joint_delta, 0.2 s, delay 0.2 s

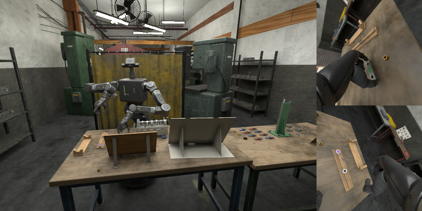R joints 96 14 -89 90 57 -103 94, 532 -46 202, -5 -10 -99, 90 -43 0, 18, tips 17 24 107, 17 70 108, 6 43 74, -10 40 66, -22 39 60. L joints 45 40 -63 117 29 -68 20, 449 107 21, 18 18 -97, -72 69 0, 45, tips 15 -6 125, 15 -89 126, 7 -43 68, -10 -40 60, -21 -41 54. Torso joints 289. Base. Camera 1533 757 590, -92 -28 -26, -29 96 -1

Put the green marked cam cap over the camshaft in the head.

R500500500500500500500501t500500500i500500500m500500499r500499499l500499499 L523504515525528465502485t501482499i501519499m500500495r500499498l500499497 B500500500
